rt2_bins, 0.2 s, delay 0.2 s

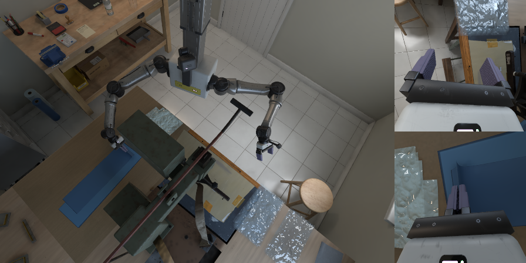R 659 -251 39, 20 68 -71, 96 -28 0, 2. L 363 678 216, 52 46 -72, 79 -57 22, 94. Base. Camera 953 357 1527, -39 -11 -91, -38 92 5

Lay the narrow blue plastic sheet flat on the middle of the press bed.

0 113 132 144 128 128 128 241 128 128 128 128 128 128 0 128 128 128
